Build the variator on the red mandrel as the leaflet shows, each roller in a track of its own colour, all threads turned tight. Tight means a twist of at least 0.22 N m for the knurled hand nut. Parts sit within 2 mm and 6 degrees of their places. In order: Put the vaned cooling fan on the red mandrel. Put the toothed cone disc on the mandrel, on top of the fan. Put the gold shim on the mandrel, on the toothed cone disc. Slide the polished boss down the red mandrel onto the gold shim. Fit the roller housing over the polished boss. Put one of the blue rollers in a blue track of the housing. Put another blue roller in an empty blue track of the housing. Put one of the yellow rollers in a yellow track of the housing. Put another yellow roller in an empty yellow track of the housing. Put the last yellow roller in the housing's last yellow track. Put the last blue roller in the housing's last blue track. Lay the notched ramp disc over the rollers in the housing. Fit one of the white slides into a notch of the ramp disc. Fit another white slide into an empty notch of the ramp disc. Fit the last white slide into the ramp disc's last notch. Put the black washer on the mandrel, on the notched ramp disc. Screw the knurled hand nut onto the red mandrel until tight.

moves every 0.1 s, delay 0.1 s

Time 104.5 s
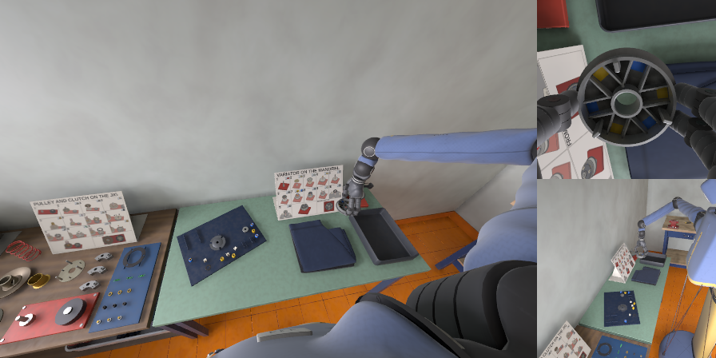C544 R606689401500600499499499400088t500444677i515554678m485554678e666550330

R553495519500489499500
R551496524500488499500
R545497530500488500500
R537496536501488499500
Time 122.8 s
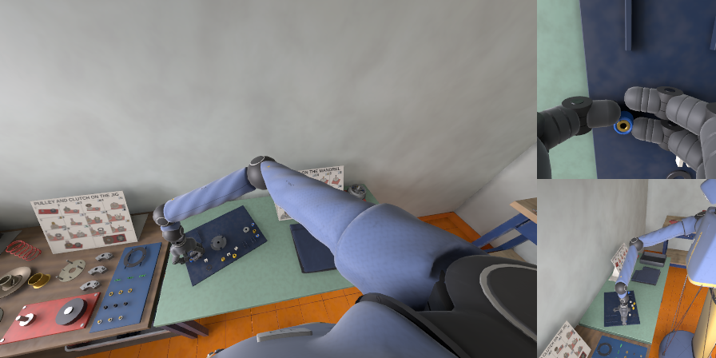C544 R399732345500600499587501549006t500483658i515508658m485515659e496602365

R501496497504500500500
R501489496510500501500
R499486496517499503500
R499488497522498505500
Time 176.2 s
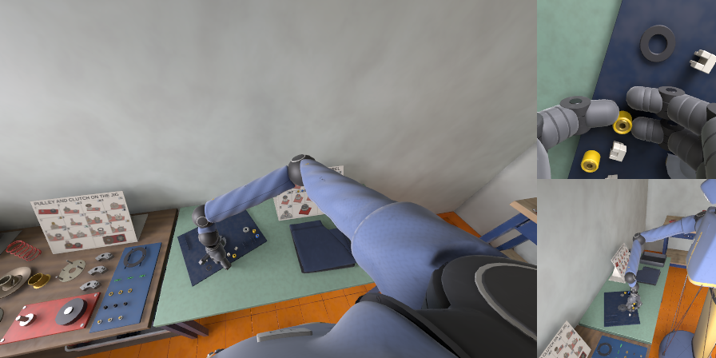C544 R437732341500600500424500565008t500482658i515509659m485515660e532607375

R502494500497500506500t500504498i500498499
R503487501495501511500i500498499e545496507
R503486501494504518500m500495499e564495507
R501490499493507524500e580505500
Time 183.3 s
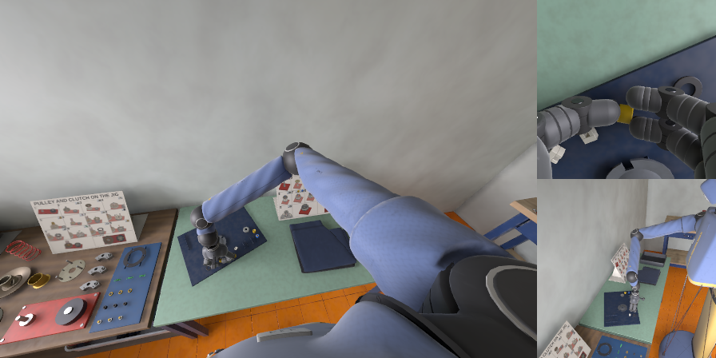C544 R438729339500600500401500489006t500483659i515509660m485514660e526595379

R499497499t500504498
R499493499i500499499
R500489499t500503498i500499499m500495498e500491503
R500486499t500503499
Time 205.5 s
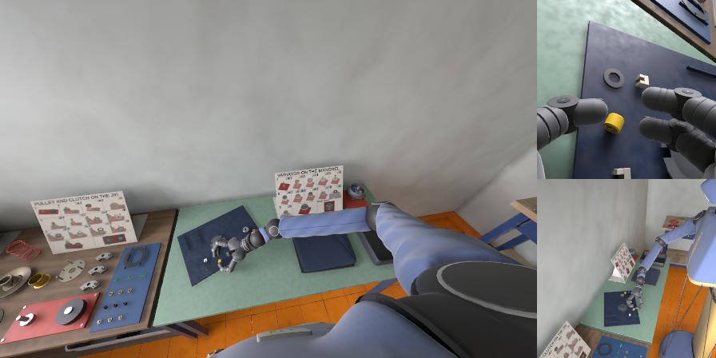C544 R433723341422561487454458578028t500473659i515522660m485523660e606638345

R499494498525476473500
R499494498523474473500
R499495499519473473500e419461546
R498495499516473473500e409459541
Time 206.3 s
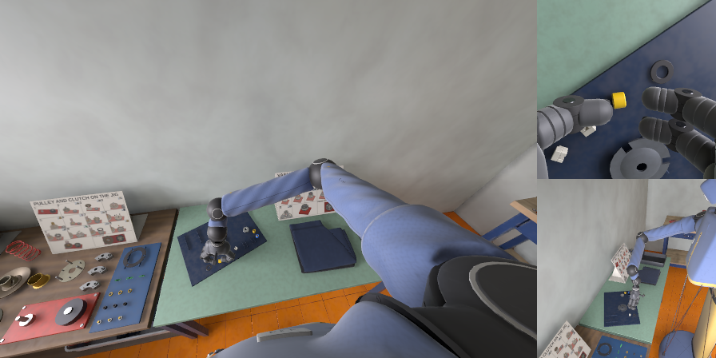C544 R436722340486599497401486500024t500476659i515523660m485523660e551611375

R500497499503490488500e450470506
R500498499501495493500
hold
R500499499500500499500
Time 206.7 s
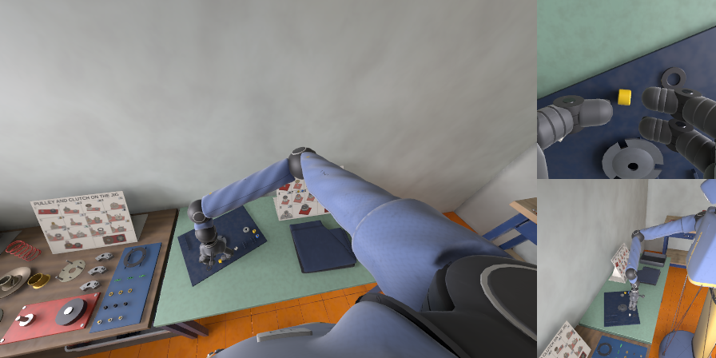C544 R437722340500600500401500487024t500476659i515523660m485523660e532600378

hold
R500504498500501500500
R500512495500502500500
R501517495
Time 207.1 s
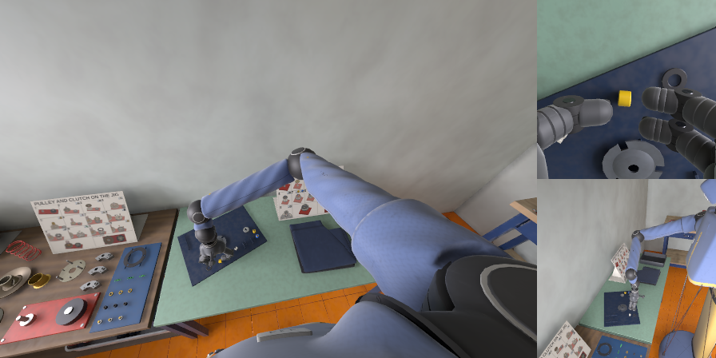C544 R437723340500600500401500488024t500476659i515523660m485523660e531600378

R501516497
R501511498
R500506498
hold
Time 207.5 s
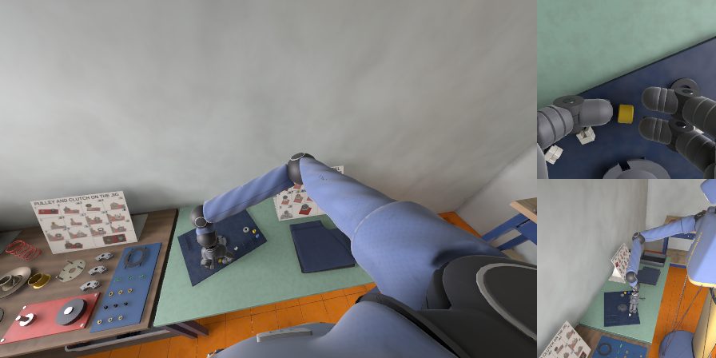C544 R437729339500600500401500489024t500476659i515523660m485523660e531605376

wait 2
Rt500504500i500495500m500495500
hold
Ri500495500m500495500
Rt500503500i500495500m500495500
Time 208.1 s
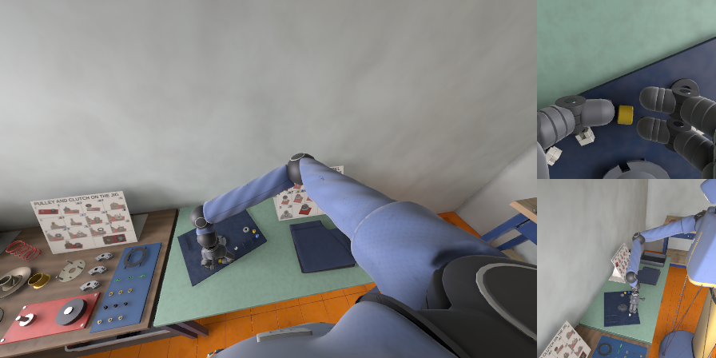C544 R437729339500600500401500489019t500479659i515520660m485520660e531605376

Rt500503500i500495500m500495500
Rt500503500i500495500m500495500
Rt500504500i500495500m500495500
Rt500504500i500495500m500495500
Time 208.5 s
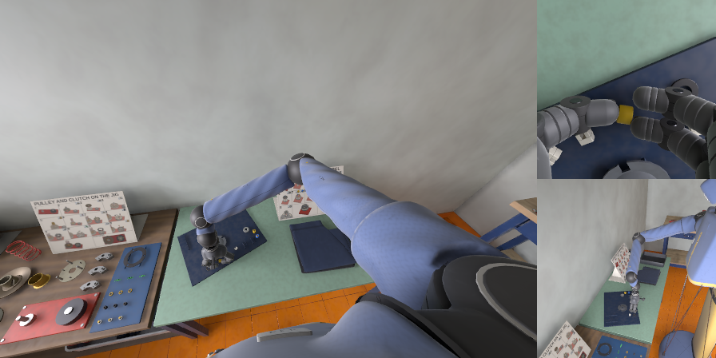C544 R437729339500600500401500489010t500482659i515514660m485514660e531605376

Rt500499500i500495500m500500499
Rt500500499i500500499m500499499
R500499499t500502498i500500499m500497498
Rt500505497i500499498
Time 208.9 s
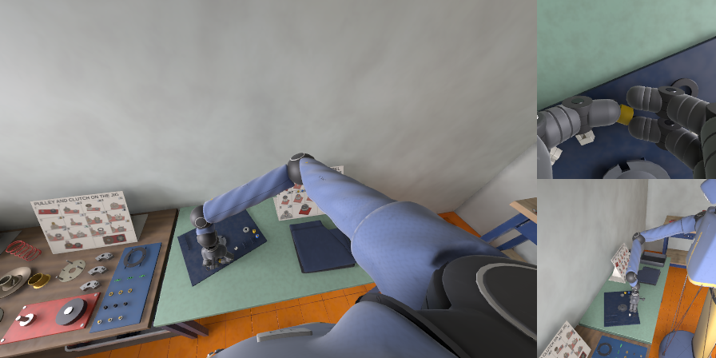C544 R437729339500600500401500489006t500482659i515509660m485513660e531605376

R499496499t500504498
R499492499m500496498
R499489499i500499500
R500487499
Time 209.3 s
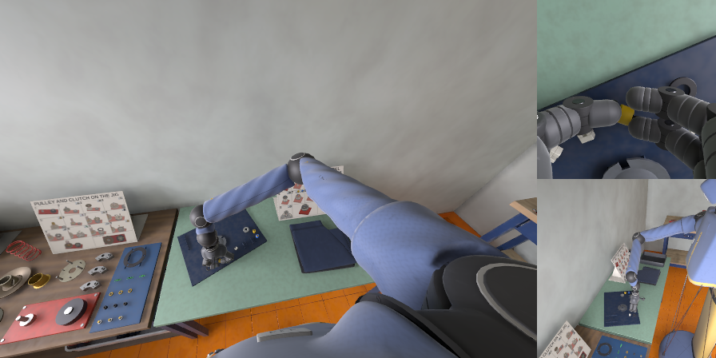C544 R437728339500600500401500489005t500484658i515509658m485513660e531605376

R500489499
hold
R499498499
hold
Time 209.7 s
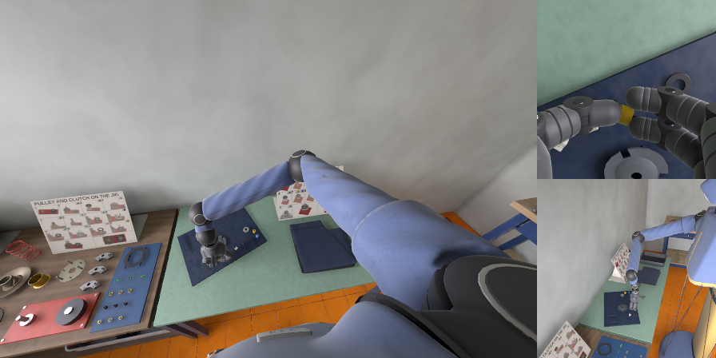C544 R437724339500600500401500489004t500484658i515508659m485513660e531603377

hold
R504491501500502500500e499482507
R512484504501503500500e504470512
R526481511501505500500e523473513
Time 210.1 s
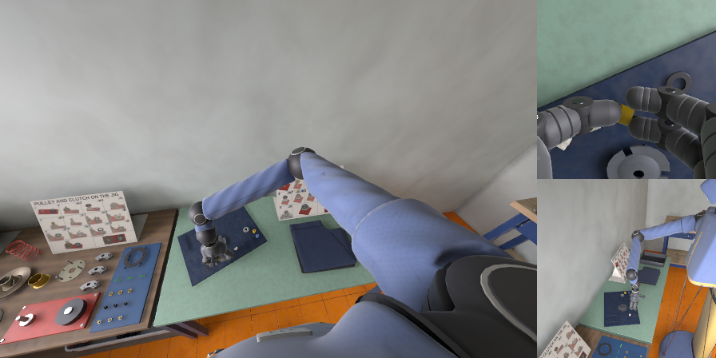C544 R438722340500600500400500490004t500484658i515508659m485513660e531600378

R539484514500507501500e543483511
R548485518500509501500e555487509
R550485519501509501500e558486507
R550485520501509501500e559486504
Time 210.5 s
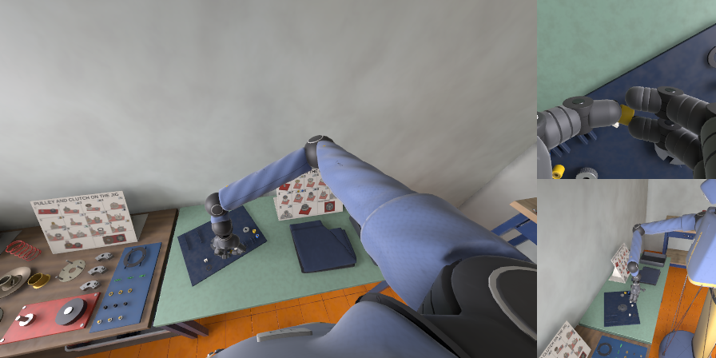C544 R455716346498600501400498501004t500484658i515508659m485513660e546591383

R549485519500509501500e559486501
R548484519500509500500
R549484519501509500500
R549485518501509501500
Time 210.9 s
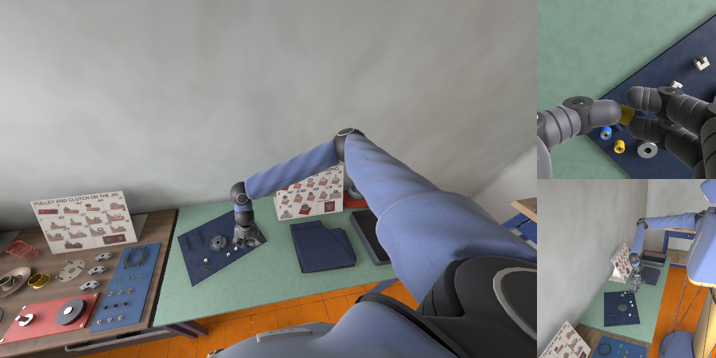C544 R475709355497600502401497514004t500484658i515508659m485513660e570584383

R550485519500509501500e562484489
R550485519500509501500e560482487
R550485519501509501500e559482484
R551487517501509501500e561487479
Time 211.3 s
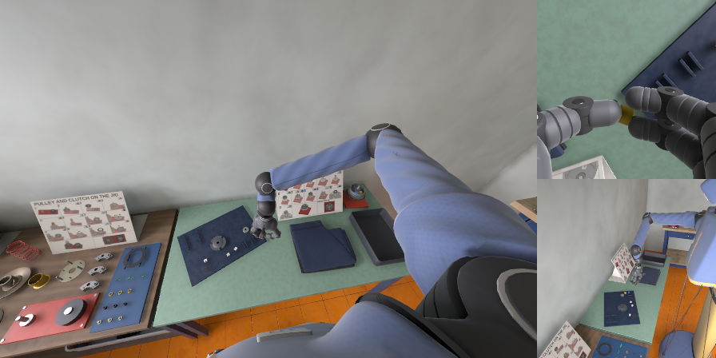C544 R496704363495600504404494527004t500484658i515508659m485513660e595578379

R550488517500509501500
R552490516500510501500
R553490515500510501500
R554491514501509501500
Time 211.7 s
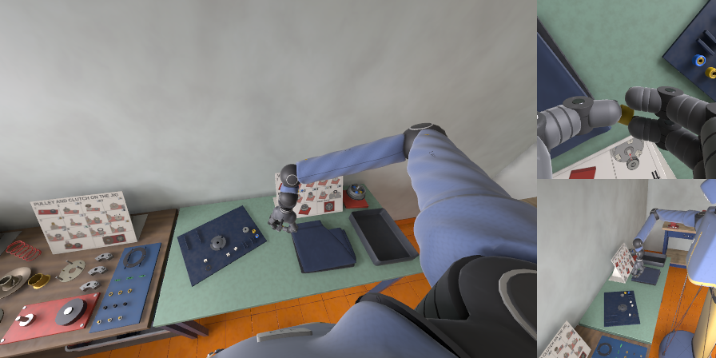C544 R517700371494600505409492540004t500484658i515508659m485513660e619573370

R553493514501509501500
R554495513500510502500
R554496512500509502500
R555497511501509501500
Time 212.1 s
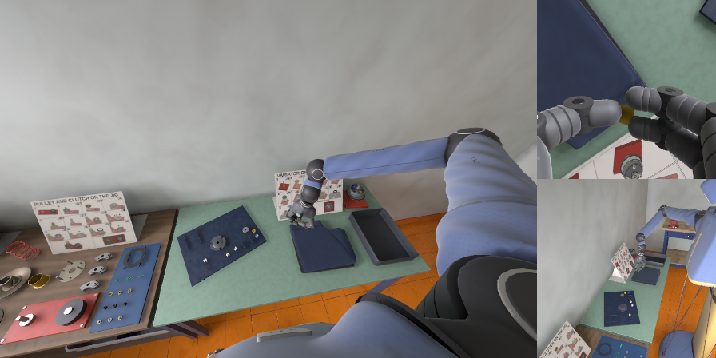C544 R540697377492599506415490552004t500484658i515508659m485513660e641569355

R554498511501509501500e539489462
R555498511500509501500e537487462
R553497511500509502500
R555497511500510502500
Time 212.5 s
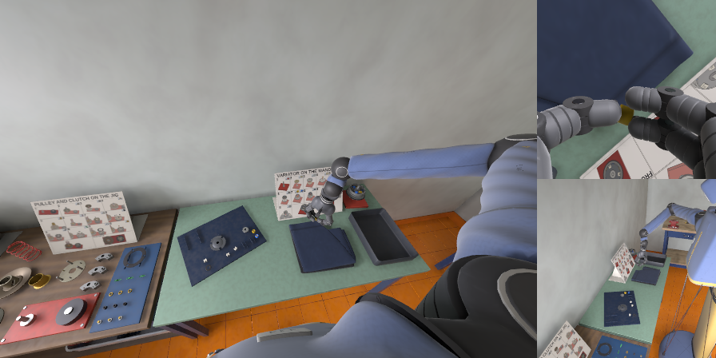C544 R562697383491599507423488562004t500484658i515508659m485513660e658565340

R554497510501510502500
R555497510501509501500
R553497511501509501500
R554497511500509502500
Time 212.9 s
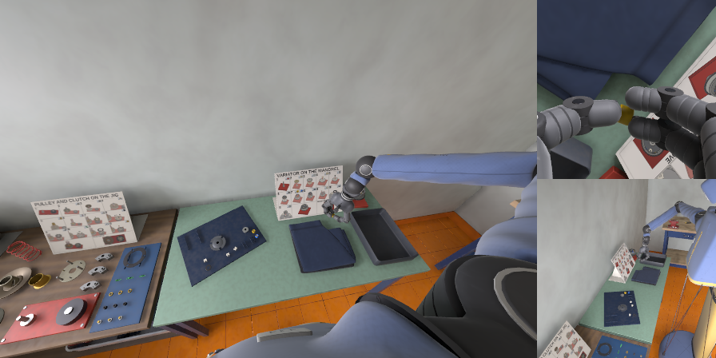C544 R585697388489599509432486572004t500484658i515508659m485513660e670562324

R554497511500509502500
R555497512500509502500
R553497513500510502500
R551497517500510502500m500495498
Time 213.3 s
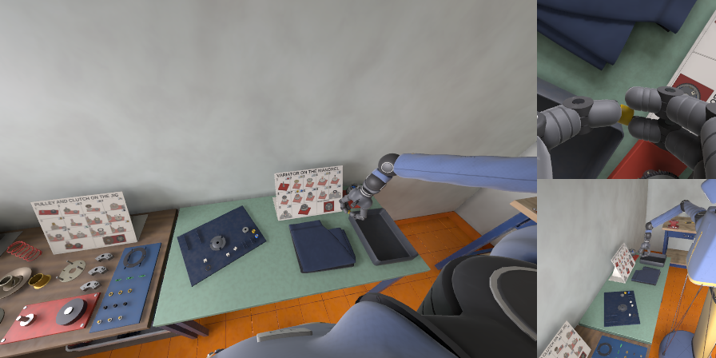C544 R607696394487599510443484580004t500484658i515508659m485513660e677559311

R547497523500511502500
R542498533500511502500
R535499540500512502500e493500516
R525499546500512502500
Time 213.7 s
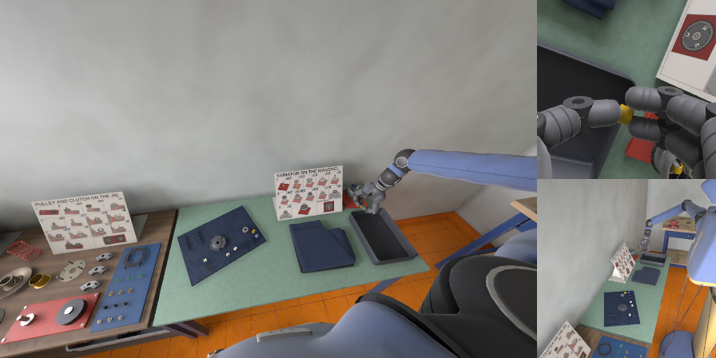C543 R626696406485598511456483588004t500484659i515508659m485513660e679558308

R518498554501512502500
R508498555500511502500
R500499553500510502500
R495499552500509501500
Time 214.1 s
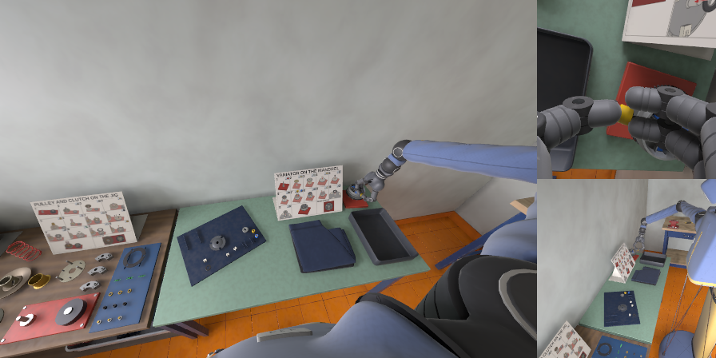C544 R632696428483598513472483594004t500484659i515508659m485513660e672559319

R495500545501508501500
R495499536501506501500
R497499524501505500500
R497498512e488504516
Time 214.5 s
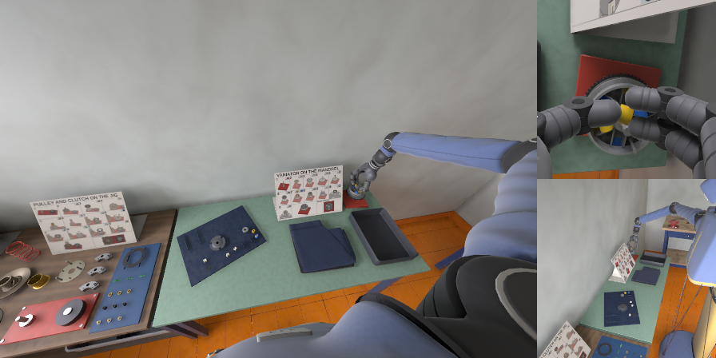C544 R631697445482597514482482597004t500484659i515508659m485513660e663563333

R498498503e493501510
hold
R500498498500500500500
hold
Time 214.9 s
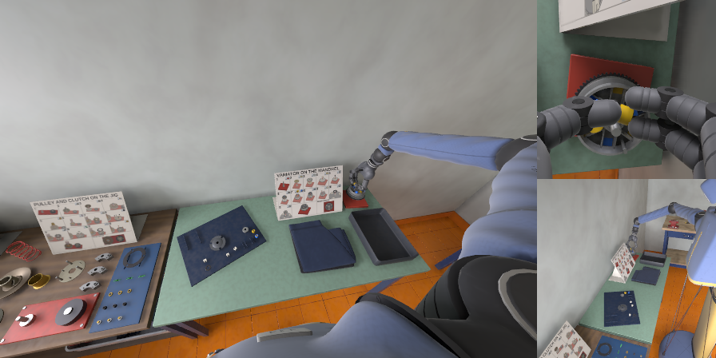C544 R631697448483597515484482597004t500484659i515508659m485513660e661563336

hold
R498506498
R498513498
R498516499
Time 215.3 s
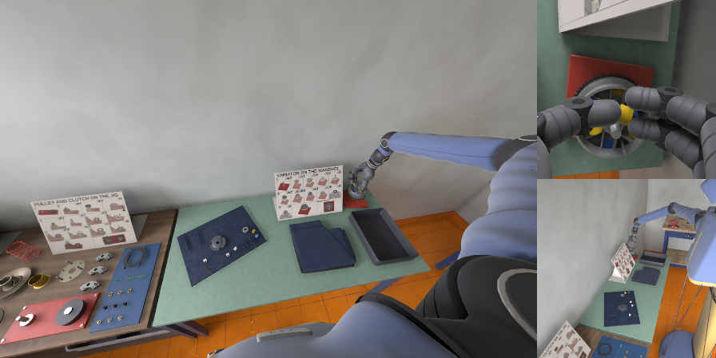C544 R631699448482597515484482597004t500484659i515508659m485513660e660564336

R498514499
R498511499
R499508498
R499504498
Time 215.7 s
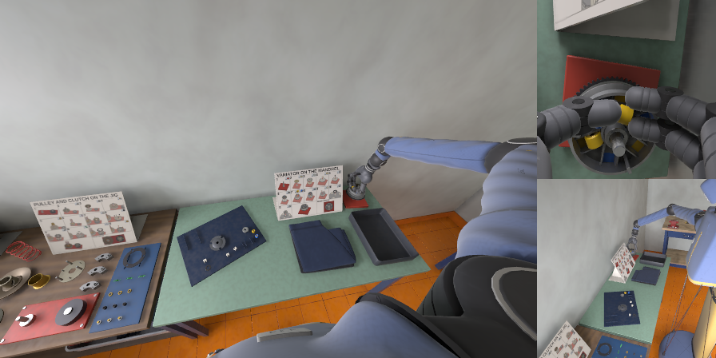C544 R630705448482597515484483597004t500484659i515508659m485513660e658567338

R499501499
R499499498
R499499497t500503499m500494497
R500499496499500500500
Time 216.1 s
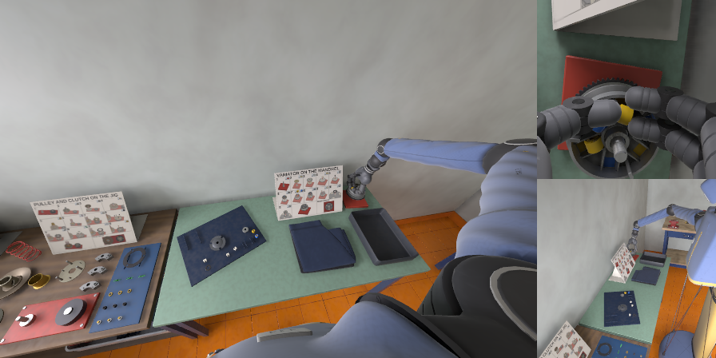C544 R630707447482597515484482597004t500484659i515508659m485513660e658568338

R500499497497500500500
R499499499493500500500
R499500501489500500500
R498500502490500500500
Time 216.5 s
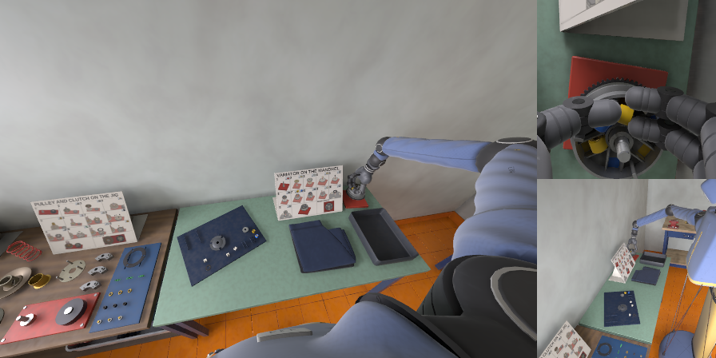C544 R630707447482598508484489598004t500484659i515508659m485513660e655568341

R498499501493500499500
hold
hold
hold
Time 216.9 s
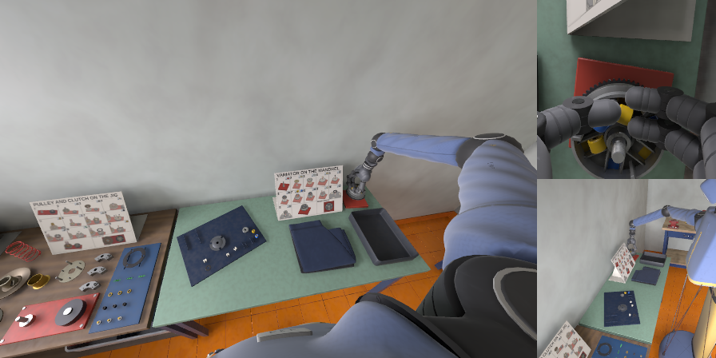C544 R631707447483598500484497599004t500483659i515508659m485512660e648570348

R499499499
Rt500503499m500496498
Rt500501500m500499500
Rt500499500i500501500m500501500
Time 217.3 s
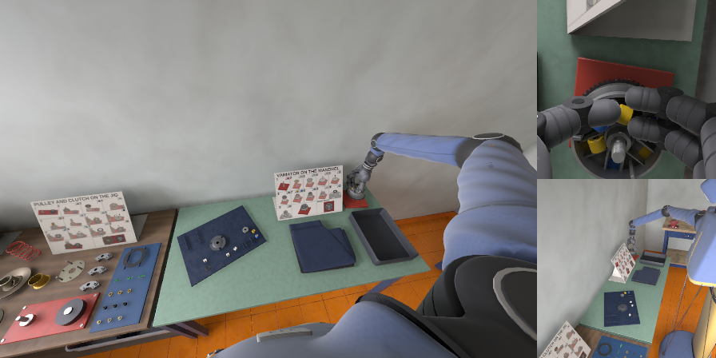C544 R631707448483599500484497599004t500483659i515508659m485512660e648570349

Rt500498500i500503500m500503500
Rt500496499i500504500m500504500
Rt500496500i500504500m500505501
Rt500497500i500503500m500505501
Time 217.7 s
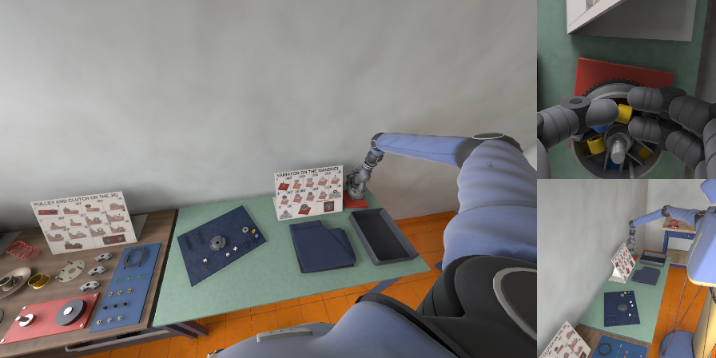C544 R631707447483599500484497599009t500481659i515511659m485513659e648570349

Rt500499500m500505501
R499498498t500501500
R499494498m500504502
R499488499
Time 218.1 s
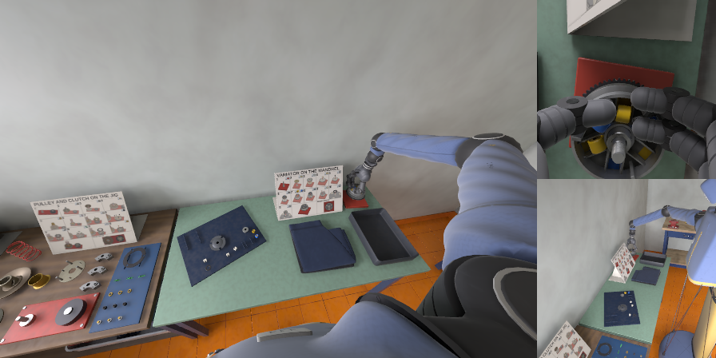C544 R631707447483599500484497599013t500479659i515513659m485517659e648570349

R499480499
R499475498i500503501m500499500e499491504
R499476498t500501500i500504501
R499481499
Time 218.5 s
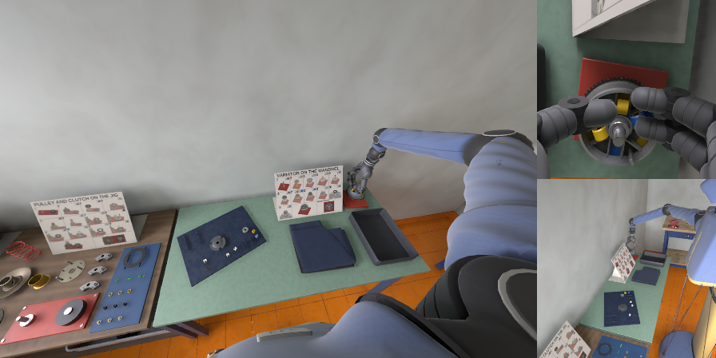C544 R630700447483599500484497599014t500480659i515514659m485519661e650567347

R499490498499500500500
hold
R499498499m500499499
hold
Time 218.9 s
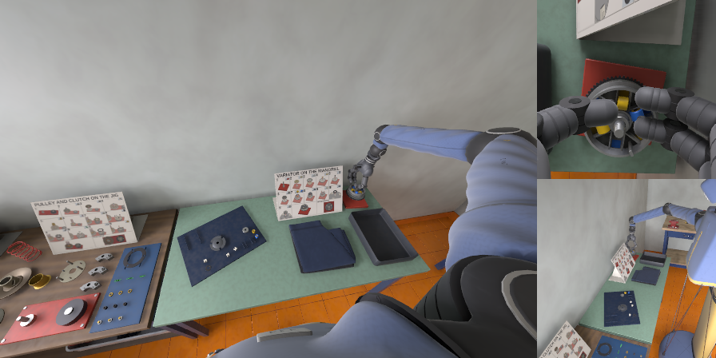C544 R630697447483599499484498599014t500481659i515517660m485518661e650565347

hold
hold
R499497498
R499497498
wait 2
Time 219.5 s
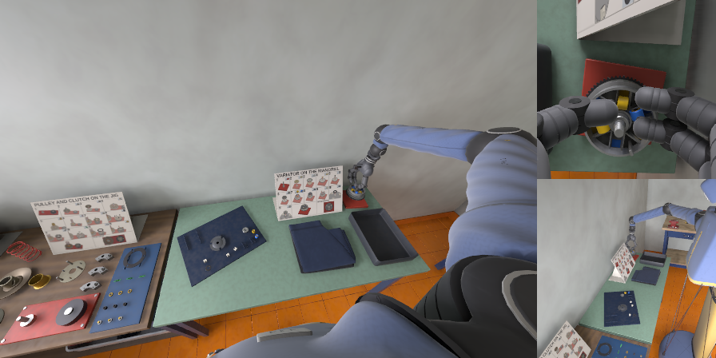C544 R630697447483599499484498599014t500481659i515517660m485517660e651565347

R500493491501495500500t500494499i500507500m500506500
R500488482502488500500
R503488468504478500500
R503492456505469499500t500498500
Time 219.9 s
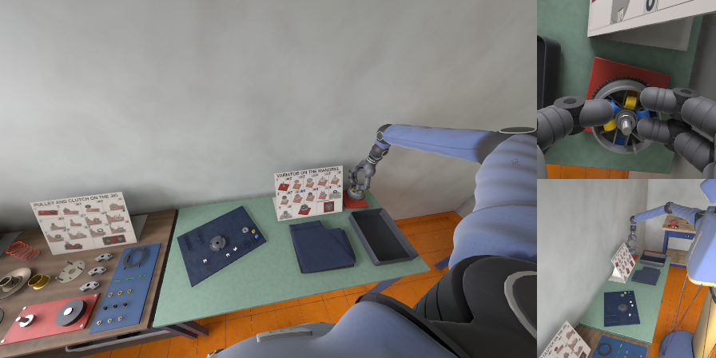C544 R631694443483599499472496596024t500476658i515522660m485522660e654563343

R504495445506460499500
R500495443506455499500
R492496446506453499500e523492468
R481497454506453499500e516494475
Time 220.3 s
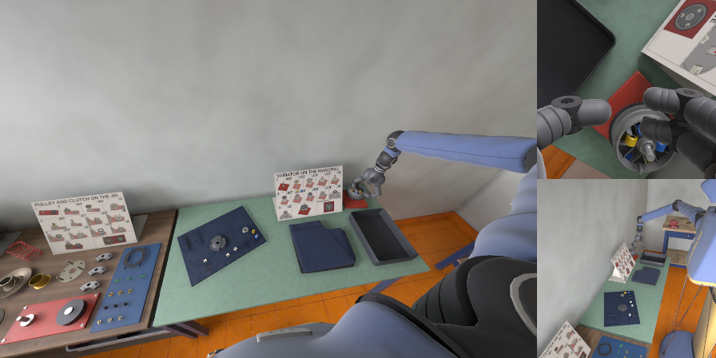C544 R632692422486599500424489564026t500475658i515524660m485523660e667558328

R470497462506452499500e509495487
R462498469505452499500
R453499477505453499500
R446500481505452499500
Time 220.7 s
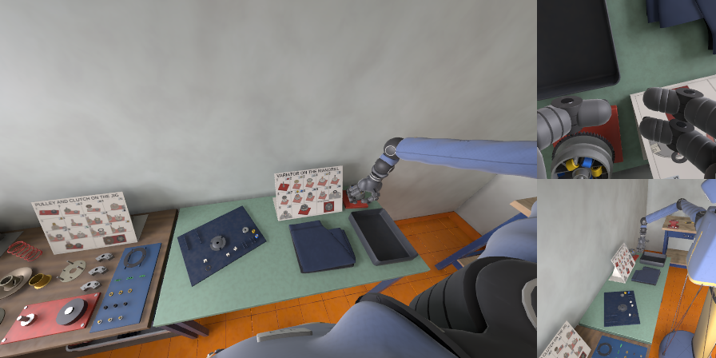C544 R619692407488599500401488499026t500475658i515524660m485523660e673555320

R441499486505453499500
R438499489504452499500e482500528
R436499490504452499500e477497534
R437499491504453499500
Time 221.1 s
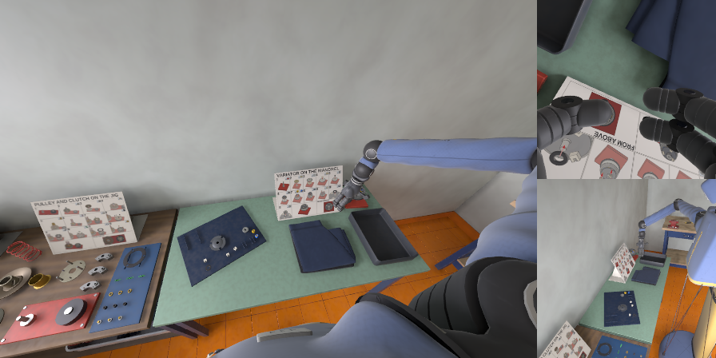C544 R595692401490599500424492435026t500475658i515524660m485523660e668555328

R436499490504453499500
R436501489504452499500
R436500490504453499500e465501538
R435499490503452499500e461498540
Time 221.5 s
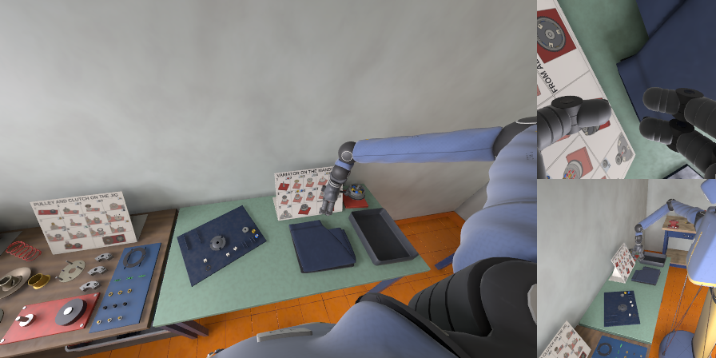C544 R569692397492600500483499401026t500475658i515524660m485523660e657555342

R436499490503453499500e457497540
R436500490503452499500e456498538
R436500490503452499500e451498538
R436503490502452499500e448499537
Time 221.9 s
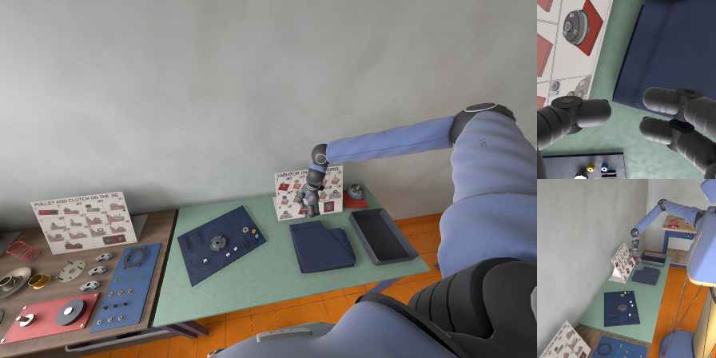C544 R543693393494600500550503414026t500475658i515524660m485523660e639554359

R438505491502453499500e446501534
R439509491502452499500e443502532
R441515491502452499500e441506529
R443519492502452499500e439508526
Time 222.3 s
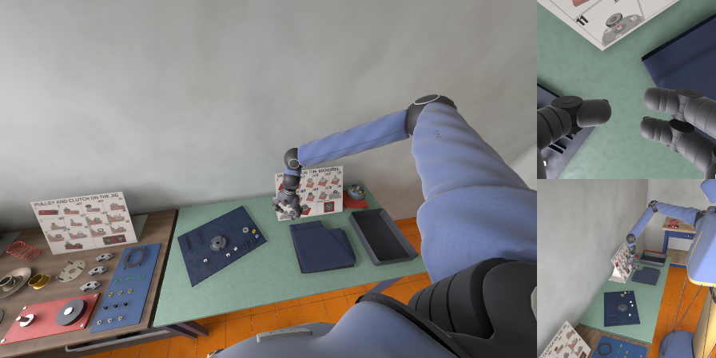C544 R518697390496600499594503466026t500475658i515524660m485523660e615554374

R445523493502453499500e436508523
R446528493502452499500
R448531494501452499500e443527513
R451533494501454499500e449533508
